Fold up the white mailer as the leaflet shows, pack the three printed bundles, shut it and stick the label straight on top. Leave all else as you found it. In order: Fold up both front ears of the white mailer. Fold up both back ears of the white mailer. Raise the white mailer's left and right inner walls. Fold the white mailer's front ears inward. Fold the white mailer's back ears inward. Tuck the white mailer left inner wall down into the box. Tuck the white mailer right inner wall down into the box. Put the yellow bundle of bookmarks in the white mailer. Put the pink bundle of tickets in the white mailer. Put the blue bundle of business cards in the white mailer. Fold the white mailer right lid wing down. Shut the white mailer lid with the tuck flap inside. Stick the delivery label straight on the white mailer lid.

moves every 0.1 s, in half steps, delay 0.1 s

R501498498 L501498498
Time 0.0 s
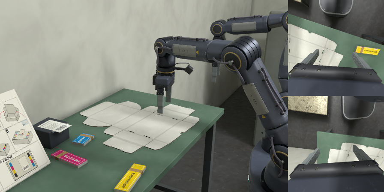C520 R586625661500600500470500404110e655554626 L522628575500600500470500405110e575562517

R501494498 L501494498
R501484498e500486500 L501484498e500486500
R501470496e500468500 L503470499e500470500
R503458497e500458500 L503458497e500458500
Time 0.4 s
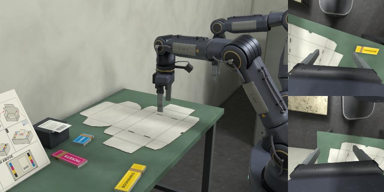C520 R586622661500600500470500404110e655551626 L522624576500600500470500405110e575559517

R501448498e500458500 L501450496e500458500
R501446498e500458500 L501448498e500458500
R501454498e500458500 L501452498e499458502
R503456499e500458500 L501456498e499458502
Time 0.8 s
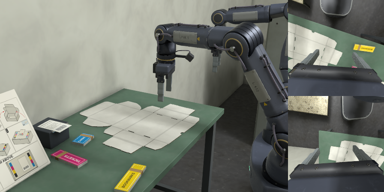C520 R586611661500600500470500404110e656541626 L522614575500600500470500405110e575550517

R503456499e498458499 L501456498e499458502
R501456498e498458499 L503456499e498458499
R501458496e497458501 L503460497e498458499
R501458498e499458502 L501458496e500458500
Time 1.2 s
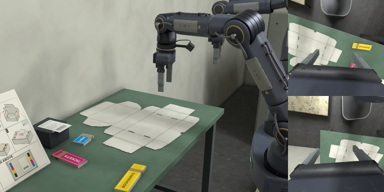C520 R586602661500600500471500404110e656532626 L522605575500600500470500405110e575541517

R501456498e499458502 L501456498e499458502
R503458499e498458499 L501458498e499458502
R501464496e498458499 L501464498e497458501
R501476496e497466501 L503476499e498466499
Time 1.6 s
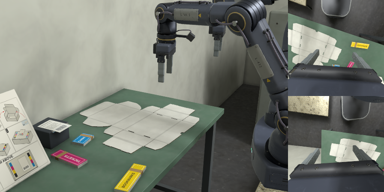C520 R586594661500600500471500404110e655523626 L522596575500600500470500405110e575532517

hold
hold
hold
hold
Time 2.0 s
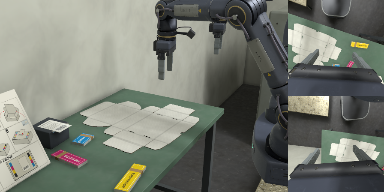C520 R586593661500600500470500404110e655521626 L522596576500600500470500405110e575530517

L501498496
R500506489500490500460 L508508486500510500460
R493538465500464500460 L525536454500536500460
R488566439500438500460 L541562424500562500460
R486580428502426501500 L549574410502574501500
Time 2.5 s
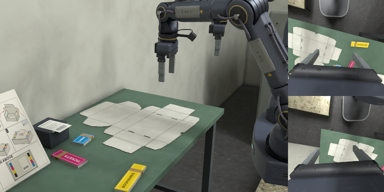C520 R585598657500600500487500401110e655521626 L525601570500600499454499411110e577527509

R485580429501424503500 L551576410500576500460
R486578432499426502460 L549574414500574500460
R486578432500426500460 L549574414500574500460
R484580431500426500460 L551574410500576500460
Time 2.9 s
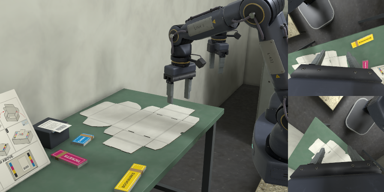C520 R582616642500600500542500409070e649522628 L536617551499600500414500449070e582524495

R485580429500424500460 L551574410498576499460
R486578432499426502460 L549574414498574499460
R487568441499436502460 L545566425501566498465
R494538465499464502465 L526536457500538500500
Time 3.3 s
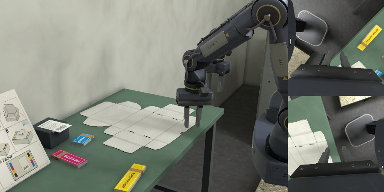C520 R578634627500600500584500446030e636524631 L546634533500600500400500502013e585524486

hold
hold
hold
hold
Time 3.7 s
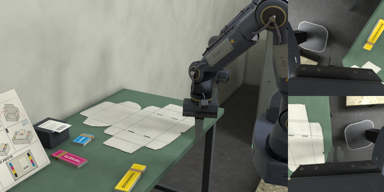C520 R578637625499600500589500454000e635524632 L548637529500600500401500513000e585524485

L503498499
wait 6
R503498499
hold
hold
hold
B505500496
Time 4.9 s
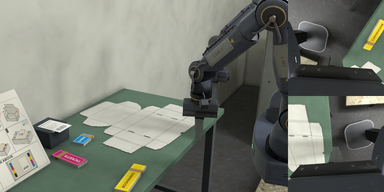C520 R578636625499600500589500454000e635524632 L548637529500600500401500513000e585524485

B516500487
L498500499 B530499476
B543498466
B553497458
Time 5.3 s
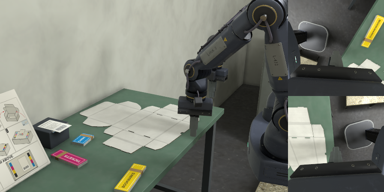C520 R574636630499600500586501450000e630524636 L540636537499600500402499518000e571524493

B558497453
B562497450
B559497452
B555497456
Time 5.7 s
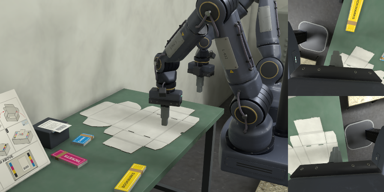C520 R563636649499600500578500438000e619524647 L515637561500600500405500531000e540524514

L505498498500500500500 B546497463
B536498471
B521499482
hold
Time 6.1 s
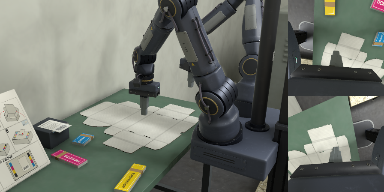C520 R557637664500600500572500430000e614524655 L501637582500600500409500541000e524524529

hold
L503498499
hold
hold
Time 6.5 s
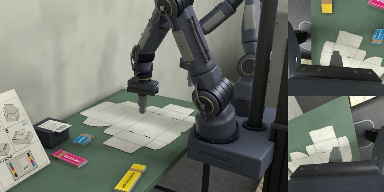C520 R558636664499600500571501430000e614524655 L501636582500600500409500541000e524524529

hold
hold
R515538495499500502500 L509538488
R526576493 L517576479503500499500
